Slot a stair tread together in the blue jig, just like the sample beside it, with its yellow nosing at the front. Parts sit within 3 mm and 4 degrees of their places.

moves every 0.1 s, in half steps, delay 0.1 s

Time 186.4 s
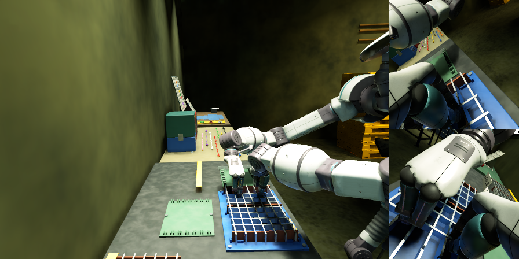C512 R542631512499600494494494400000t522550653i525567654m509555579e620595618 L567629510499600509493509401000t522449652i525432655m509444579e621566385

Rt500502499i500498499 L500500500t500498499i500502499
R500498500t499500500i498500500 L500498500t500501500i499500500
R502496500t498500500i493501500 L500496500i498500500
R500494500t499500500 L500494500t499500500i499500500
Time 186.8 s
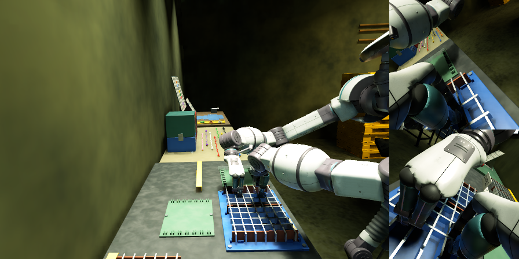C512 R542630512499600495494494400000t521548653i526569655m509555579e620595618 L567629510499600509493508401000t522451653i525429656m509444579e621566385

R500492500t500500499i499500499 L500492500t500500499i500500499
R500482500t500497499i499503499 L500482500t499503500i499497499e496484497
R499468504i499503499 L499470504t500504500
R501450522t500497500 L501450522t500504500m500500501
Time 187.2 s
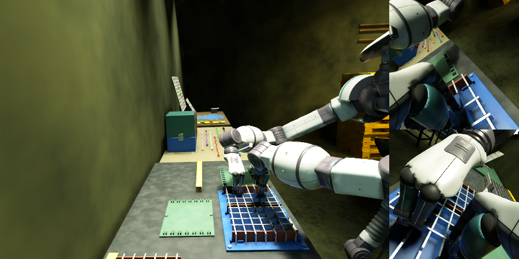C512 R542626512499600494494494400000t521546652i525572654m509555579e619594618 L567625510499600509493508401000t522453653i524427655m509444579e621564385

R501442545t500497500m500501504 L501440547500498500500t500503500i500499500m500499504
R499458577t500498501m500499505 L501458577m500502508e456482548
R501486601i499501501m500499510 L501486601498500500500m500502510e445494569
R499504613m500500506e537488566 L500502611t500501500e445504581
